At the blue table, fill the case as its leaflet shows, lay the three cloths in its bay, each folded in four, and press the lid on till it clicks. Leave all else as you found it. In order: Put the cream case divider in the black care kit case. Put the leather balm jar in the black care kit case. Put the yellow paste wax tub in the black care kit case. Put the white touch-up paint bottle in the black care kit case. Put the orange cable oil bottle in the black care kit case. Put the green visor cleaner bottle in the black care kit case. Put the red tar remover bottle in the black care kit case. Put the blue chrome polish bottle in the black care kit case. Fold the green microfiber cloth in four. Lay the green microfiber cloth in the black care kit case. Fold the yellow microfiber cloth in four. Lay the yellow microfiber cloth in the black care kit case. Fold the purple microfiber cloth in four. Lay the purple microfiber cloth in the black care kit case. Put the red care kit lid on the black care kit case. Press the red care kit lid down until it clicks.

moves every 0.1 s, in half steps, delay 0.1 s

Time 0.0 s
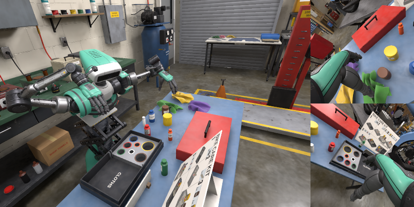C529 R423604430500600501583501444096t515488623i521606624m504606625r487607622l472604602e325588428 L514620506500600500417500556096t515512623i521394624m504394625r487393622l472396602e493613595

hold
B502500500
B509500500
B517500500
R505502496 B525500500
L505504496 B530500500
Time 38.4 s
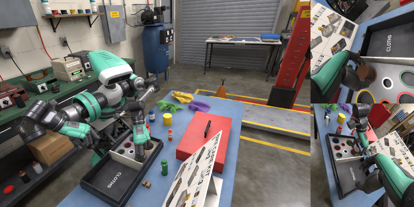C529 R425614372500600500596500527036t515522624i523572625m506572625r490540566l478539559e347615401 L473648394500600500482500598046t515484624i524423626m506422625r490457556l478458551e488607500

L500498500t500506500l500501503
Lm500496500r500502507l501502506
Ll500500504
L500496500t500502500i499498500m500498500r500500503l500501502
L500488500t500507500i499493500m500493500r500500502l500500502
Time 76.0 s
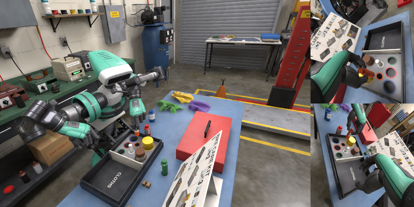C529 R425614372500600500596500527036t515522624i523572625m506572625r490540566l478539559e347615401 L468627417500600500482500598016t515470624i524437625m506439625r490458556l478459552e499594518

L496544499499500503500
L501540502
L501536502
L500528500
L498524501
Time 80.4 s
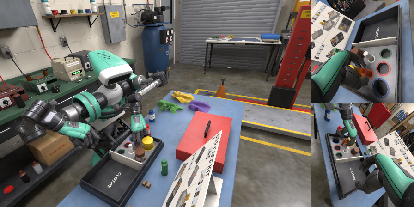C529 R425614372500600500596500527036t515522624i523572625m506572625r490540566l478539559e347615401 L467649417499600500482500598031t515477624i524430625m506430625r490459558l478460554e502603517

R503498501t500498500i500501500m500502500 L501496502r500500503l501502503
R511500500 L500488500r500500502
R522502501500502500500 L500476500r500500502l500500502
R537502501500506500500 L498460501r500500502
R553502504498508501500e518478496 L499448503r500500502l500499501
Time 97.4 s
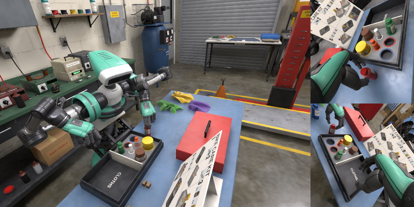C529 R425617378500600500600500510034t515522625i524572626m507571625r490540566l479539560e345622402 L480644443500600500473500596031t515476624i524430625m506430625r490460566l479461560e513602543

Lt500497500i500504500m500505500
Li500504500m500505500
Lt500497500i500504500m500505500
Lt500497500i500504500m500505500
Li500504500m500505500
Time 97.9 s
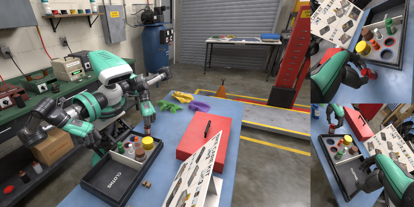C529 R425617378500600500600500510034t515522625i524572626m507571625r490540566l479539560e345622402 L480644443500600500473500596020t515472624i524436625m506437625r490460566l479461560e513602543

Lt500502500i500504500m501500500
Li500504500m500499499
Li500505500
Lt500495499i499501499m500503499
Lt501489498i499503499m500506499r500500498l500500498
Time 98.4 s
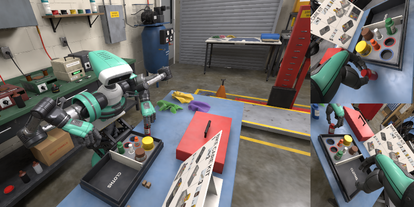C529 R425617378500600500600500510034t515522625i524572626m507571625r490540566l479539560e345622402 L480644443500600500473500596020t515474624i524441626m506438625r490460566l479461560e513602543

Li499502499r500500497l501500497
Li499504498m500505498
Lt500489497i499506498m500506497r500500497l501499497
Lt500488497i499507498m499507497r500500497
Li499506498l500500498
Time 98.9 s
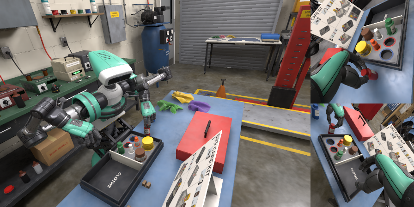C529 R425617378500600500600500510034t515522625i524572626m507571625r490540566l479539560e345622402 L480644443500600500473500596016t516471624i524440625m507440625r490460562l479460556e513602543

Lr500500497l500500498
Lt501487497l500500498
hold
Lr500499498l500499498
hold
hold
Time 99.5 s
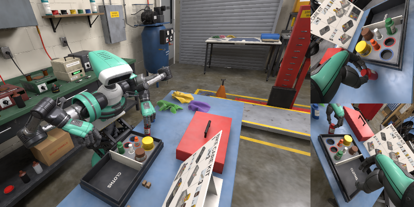C529 R425617378500600500600500510034t515522625i524572626m507571625r490540566l479539560e345622402 L480644443500600500473500596016t515471624i524440625m506440625r490460558l479459552e513602543

L500492500r500499499l500499499
L500484500
L498472501e494486500
L498464501t500488496r499499499e492478503
L498452501t500487496m500507497
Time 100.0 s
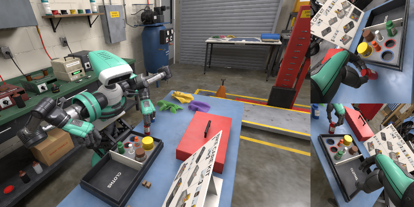C529 R426617378500600500600500510034t515522625i524572626m507571625r490540566l479539560e345622402 L480640443500600500473500596016t515471624i524440625m506440625r490459557l478458551e512601543

L498442501t500485496i499507498m500508497r499499499
L497438497t501483495i499508498m500509496r500499499
L492436490t501482494i499508497
L480446480500498500500t501481494i498510497m500511495
L467462467502496499500
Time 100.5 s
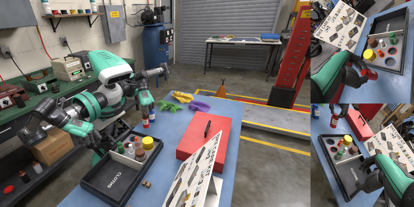C529 R426617378500600500600500510034t515522625i524572626m507571625r490540566l479539560e345622402 L479625442500600500473500596015t515471624i524440625m506440625r490457556l478458551e510595541

L455478453502492499500e462466444
L445490443502490499500
L442498440501490497500
L442500440501492497500
L445500443502492499500
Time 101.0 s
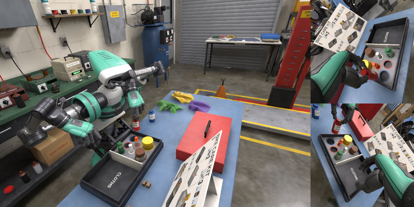C529 R425617378500600500600500510034t515522625i524572626m507571625r490540566l479539560e345622402 L465621428501600502466498594015t515471624i524441625m506440625r490457556l478458551e499588525

L449502448502492499500e446486445
L460510459499494498500e452482462
L472518470499494498500
L485528482
L492536490
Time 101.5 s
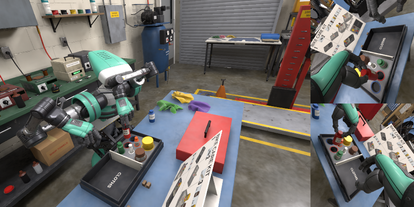C529 R425617378500600500600500510034t515522625i524572626m507571625r490540566l479539560e345622402 L454624417502600504460497592015t515471624i524441625m506440625r490457556l478458551e487585512

L497536497
L498534501
L499528503
L501524502
L500516500
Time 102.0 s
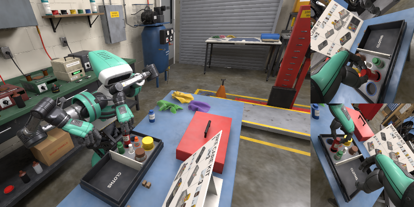C529 R425617378500600500600500510034t515522625i524572626m507571625r490540566l479539560e345622402 L454633416502600504460497592015t515471624i524441625m506440625r490457556l478458551e488588510

L500510500
hold
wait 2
L498502501
L497504499
L497504499
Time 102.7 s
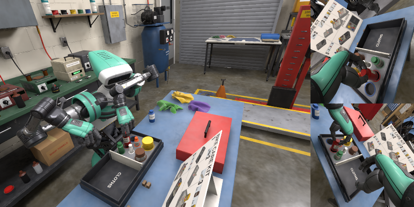C529 R425617378500600500600500510034t515522625i524572626m507571625r490540566l479539560e345622402 L454636416502600504460497592015t515471624i524441625m506440625r490457556l478458551e488589510

L498504501
L498504501e499496503
L500506500e499496503
L500506500
L501506502
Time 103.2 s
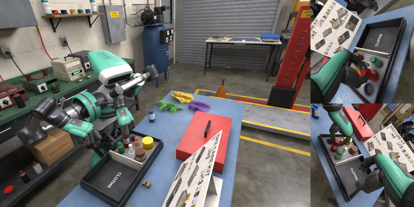C529 R425617378500600500600500510034t515522625i524572626m507571625r490540566l479539560e345622402 L453637415502600504460497592015t515471624i524441625m506440625r490457556l478458551e488589510

L501504502
L500504500
hold
hold
Li499508497m499512495
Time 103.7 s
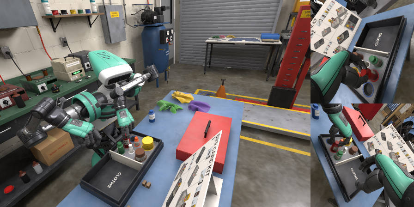C529 R425617378500600500600500510034t515522625i524572626m507571625r490540566l479539560e345622402 L453639415502600504460497592015t515471624i524441625m506440625r490457556l478458551e488589509

hold
hold
L498504501
L498510501
L501514502
L501514502
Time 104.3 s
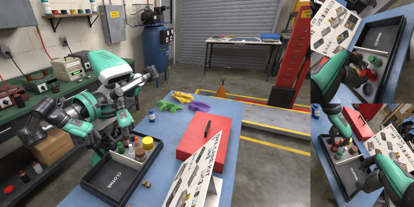C529 R425617378500600500600500510034t515522625i524572626m507571625r490540566l479539560e345622402 L453640415502600504460497592015t515471624i524441625m506440625r490457556l478458551e488590509

L500512500
L500510500
L500508500
L501504502
L499502503
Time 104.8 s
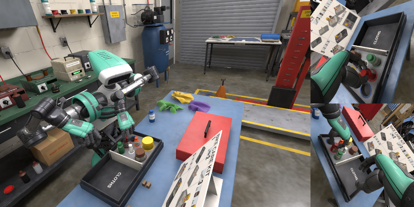C529 R425617378500600500600500510034t515522625i524572626m507571625r490540566l479539560e345622402 L453643415502600504460497592015t515471624i524441625m506440625r490457556l478458551e489591509

hold
hold
L500500500t500485496i499506498m500509496
L500496500t500495499i500502500m500503499
Lt500501500i500499500m500499500
Lt500501500i500499500m500499500
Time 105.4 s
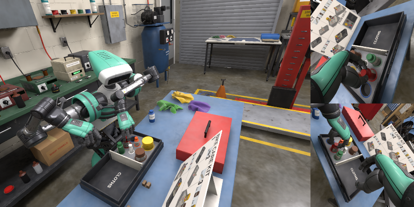C529 R425617378500600500600500510034t515522625i524572626m507571625r490540566l479539560e345622402 L453643416502600504460497592016t515471624i525441625m506440625r490457556l478458551e489591509

Lt500501500i500498500m500498500
Lt500502500i500497500m500498500
Lt500505500i500492500m500493500r500501501l500501501
Lt500507500i499491500m500491500r500501502l500500503
Lt500505500i499492500r500502506l501502505
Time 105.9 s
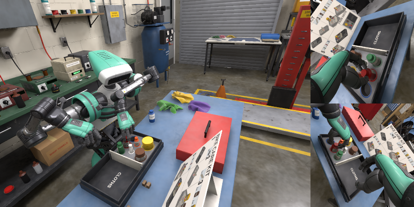C529 R425617378500600500600500510034t515522625i524572626m507571625r490540566l479539560e345622402 L453643416502600504460497592023t515475624i525437625m506436626r490457556l478458551e489591509

Lt500501500r500501504l500501503
L500498500m500498500r500503504l501502505
L500488500t500501500i500497500m500497500r500502503
L498476501r500501503l501501503
L498462501l500500502
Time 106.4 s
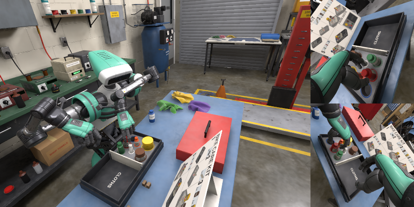C529 R425617378500600500600500510034t515522625i524572626m507571625r490540566l479539560e345622402 L453642416502600504460497592035t515479624i524428625m506428626r490461562l478461558e489591509

L501450502r500499502e491482505
L505442513500502500500e498476518
L512444527500504500500
L524460549498506501500r500499501
L534480569498510501500
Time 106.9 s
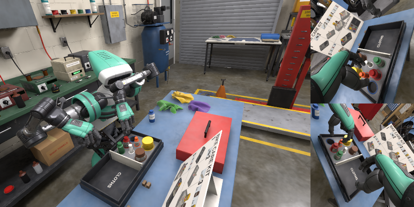C529 R425617378500600500600500510034t515522625i524572626m507571625r490540566l479539560e345622402 L455629418502600503461498592039t515480624i524426625m506426626r490460565l478461560e489586513

L540492581501512502500e556502577
L542496585501512502500e554506584
L541498587500512500500e551514588
L541498587500512500500e546518590
L542500587501512502500e540524592
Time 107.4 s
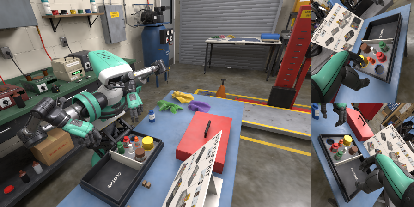C529 R426617378501600500600499510034t515522625i524572626m507571625r490540566l479539560e345622402 L465626439502600501471499596039t515480624i524426625m506426626r490460566l478461560e503587534

L542498585501512502500
L541500587501512502500
L542500587501512502500
L542498587501512502500e509534599
L542498585500512500500
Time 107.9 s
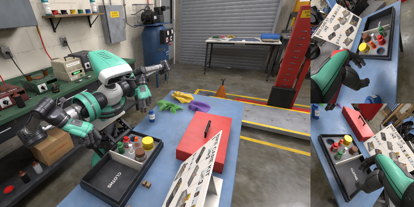C529 R425617378500600500600500510034t515522625i524572626m507571625r490540566l479539560e345622402 L476626462500600500481500598039t515480624i524426625m506426626r490460566l478461560e512596559

L537502578500512500500
L532512569501510502500
L520526544
L511538519502502499500
L504538505502502499500
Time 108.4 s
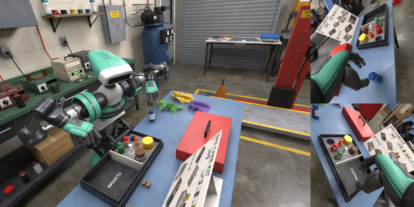C529 R426617378500600500600500510034t515522625i524572626m507571625r490540566l479539560e345622402 L485629481500600499490501599039t515480624i524426625m506426626r490460566l478461560e511606581

L500528500
L498514501
hold
L500500500
hold
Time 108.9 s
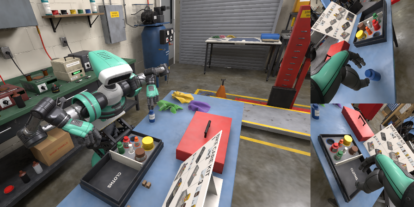C529 R425617378500600500600500510034t515522625i524572626m507571625r490540566l479539560e345622402 L485635481500600500491500600039t515480624i524426625m506426626r490460566l478461560e511609583

hold
hold
L500504500t500498500i500501500m500502500
L500510500t501491499i500504500m500505499r500500499l501500499
L500516500t500497500i500501500m500502500r500501500l501500500
L500522500t500501500i500501500
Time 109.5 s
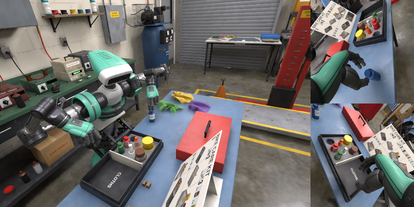C529 R425617378500600500600500510034t515522625i524572626m507571625r490540566l479539560e345622402 L485636481500600500491500600032t515476624i524428625m506429625r490460565l479461559e511609583

L502524499t500504500r500500501
L502524499e499504504
L502518499e498500505
L500512500
hold
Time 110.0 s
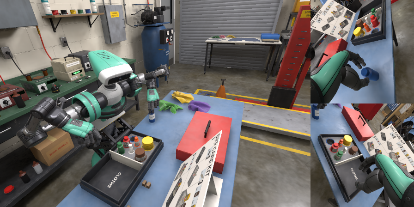C529 R426617378500600500600500510034t515522625i524572626m507571625r490540566l479539560e345622402 L486642481500600500491500600035t515479624i524428625m506429626r490460566l479461560e511611584

L500502500
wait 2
Lt500498501i500503500m500503500
Lt500496501i500505500m500506500
Lt500495500i500505500
Lt500494500i500505500m500506500
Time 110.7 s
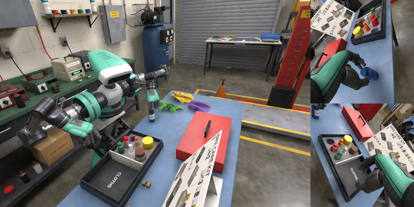C529 R425617378500600500600500510034t515522625i524572626m507571625r490540566l479539560e345622402 L486643481500600500491500600031t515477625i524431625m506431626r490460566l479461560e511611584

Lt500494500i500505500m500506500
Li500505500m500506500
Lt499500500i500505500m500501500
Lt500495498i500502499m500503498
Lt501486496i499505498m500506497r500500498l500500498
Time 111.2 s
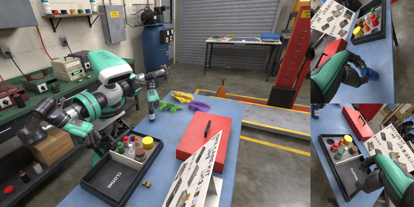C529 R425617378500600500600500510034t515522625i524572626m507571625r490540566l479539560e345622402 L486643481500600500491500600021t515473625i524437626m506437626r490460566l479461560e511611584

Lt502478493i498507497m500510496r500500497
Lt501483495i499506498m500508497l501500497
Li499507498r500500497
Lt501485496r500500497l501500497
hold
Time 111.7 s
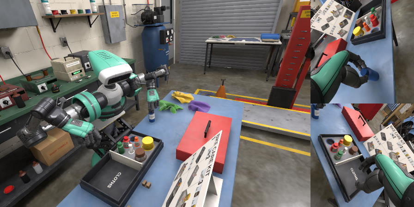C529 R425617378500600500600500510034t515522625i524572626m507571625r490540566l479539560e345622402 L486643481500600500491500600018t515471624i524437625m506437626r490460563l479461557e511611584

Lr500500497l500500498
Lr500500497l500500498
hold
Lr500499498l500499498
hold
hold
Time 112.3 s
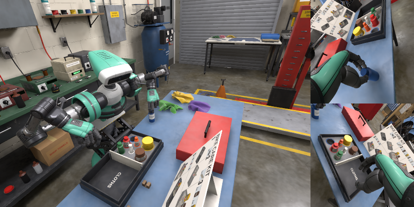C529 R425617378500600500600500510034t515522625i524572626m507571625r490540566l479539560e345622402 L486643481500600500491500600018t515471624i524437625m506437626r491460558l479460552e511611584

L500492500r499499499l500499499
L500484500
L500472500
L499464503r500499499l500499499
L498452501t502484495m500509496
L500444500t502482495i498508498m499510496r500499499
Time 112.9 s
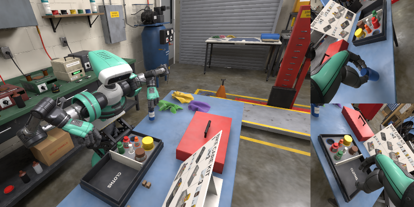C529 R426617378500600500600500510034t515522625i524572626m507571625r490540566l479539560e345622402 L486638481500600500491500600018t515471624i524437625m506437626r490459557l478459552e511609583

L495438493t502480493i498509497m499511495r500499499
L493440486t502479493i498510497e499466475
L485450471500496500500
L477466455500492500500
L469482439499490498500
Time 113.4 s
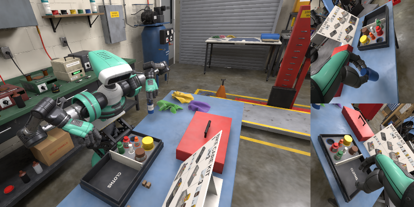C529 R426617378500600500600500510034t515522625i524572626m507571625r490540566l479539560e345622402 L484623478500600500489500599018t516470624i524437625m505438625r490457556l478458551e511602577

L466492430499488498500
L462498426497488499500
L462500426497488499500e486464422
L462498426497490499500e480464422
L464498424500490500500e477468421
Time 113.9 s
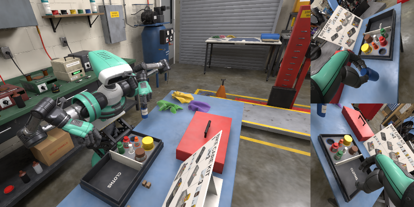C529 R426617378500600500600500510034t515522625i524572626m507571625r490540566l479539560e345622402 L475621459501600500479501598018t516470624i524437625m505438625r490457556l478458551e510592556

L464498424497488499500
L462500426497488499500
L464500430497490499500t500479493
L468500435497490499500
L474506446498492501500e466486448
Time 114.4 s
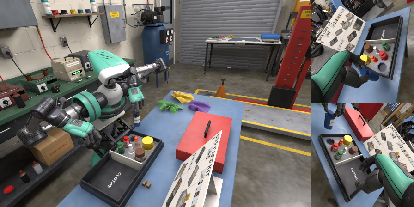C529 R425617378500600500600500510034t515522625i524572626m507571625r490540566l479539560e345622402 L465620439502600499470501595018t516470624i524437625m505438625r490457556l478458551e502585534

L479512459498494501500e473492461
L486522473499496498500
L492528484
L498532494
L500534500498500501500
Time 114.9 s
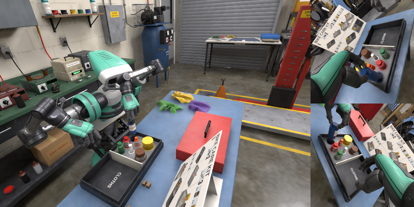C529 R425617378500600500600500510034t515522625i524572626m507571625r490540566l479539560e345622402 L460625429502600499465501594018t515470624i524437625m505438625r490457556l478458551e496585524

L501530502
L500522500
L500516500
L498512501
hold
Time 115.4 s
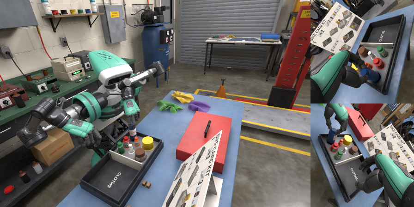C529 R425617378500600500600500510034t515522625i524572626m507571625r490540566l479539560e345622402 L460633428502600499465502594018t515470624i524437625m505438625r490457556l478458551e498587524

hold
L501498502
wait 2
L500500500
L500502500
L498504501
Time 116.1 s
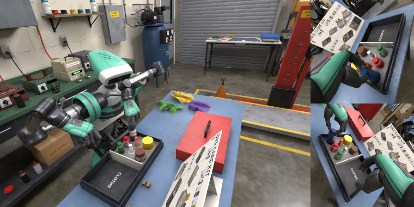C529 R425617378500600500600500510034t515522625i524572626m507571625r490540566l479539560e345622402 L460633428502600499465502594018t515470624i524437625m505438625r490457556l478458551e498588524

L499506503
L501506502
L500504500
L500506500
L500506500
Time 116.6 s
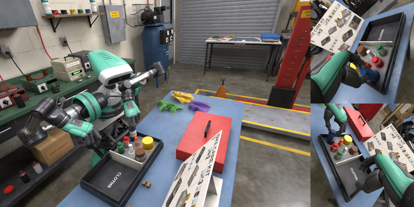C529 R426617378500600500600500510034t515522625i524572626m507571625r490540566l479539560e345622402 L460635429502600499465502594018t515470624i524437625m505438625r490457556l478458551e499588524

L500506500
L498506501
hold
hold
hold
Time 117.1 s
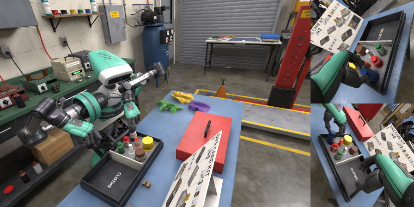C529 R425617378500600500600500510034t515522625i524572626m507571625r490540566l479539560e345622402 L460637428502600499465502594018t515470624i524437625m505438625r490457556l478458551e499589523

L501504502e498496501
L501510502e498496501
L500512500
L500512500
L500512500
L500512500
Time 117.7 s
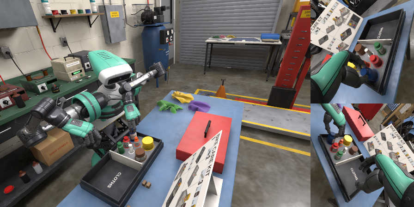C529 R425617378500600500600500510034t515522625i524572626m507571625r490540566l479539560e345622402 L460639428502600499465502594018t515470624i524437625m505438625r490457556l478458551e499589523

L500508500
L498504501
Lt500480493i498511496m500510496
L501500502
hold
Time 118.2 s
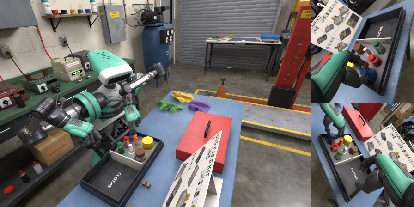C529 R425617378500600500600500510034t515522625i524572626m507571625r490540566l479539560e345622402 L460642428502600499465502594017t515470624i524437625m505438625r490457556l478458551e499590523

L500500500
Lt501484496i499508498m500508497
L498498501t501495499i500503499m500503499
L499494503t500501500i500499500m500499500
Lt500501500i500498500
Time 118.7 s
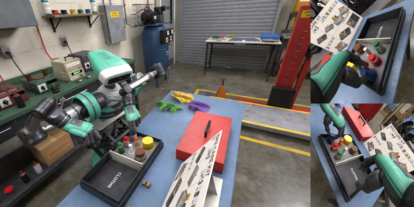C529 R425617378500600500600500510034t515522625i524572626m507571625r490540566l479539560e345622402 L460642428502600499465502594018t514471624i524438625m505437626r490457556l478458551e499590523

L500496500t500501500i500498500m500498500
Lt500502500i500498500m500498500
Lt500505500i500495500m500493500r500501501l500501501
Lt501506500i500493500m500492500r500503503
Lr500502506l501502505
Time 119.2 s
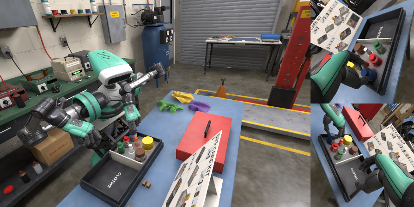C529 R425617378500600500600500510034t515522625i524572626m507571625r490540566l479539560e345622402 L460641429502600499465502594025t514474624i524434625m505434626r490458556l478458551e499589523

Lm501497499l500501503
Lr500500503l501501506
Lt500501500i500498500m501499500r500500502
L500490500t500504500i500495500m500496500r500500502l501501504
L500480500r500500502l500500502
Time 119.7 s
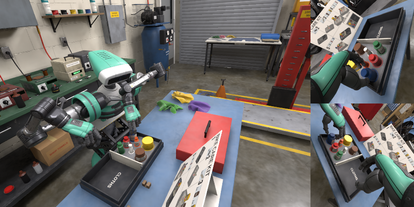C529 R425617378500600500600500510034t515522625i524572626m507571625r490540566l479539560e345622402 L460641428502600499465502594036t515479624i524428625m506427625r490460562l479460557e499589523

L500466500r500500502l500500501
L501454502r500500502
L507446508t500501500r500500502
L518446515500498500500e500482523
L537460527501496502500e511488536
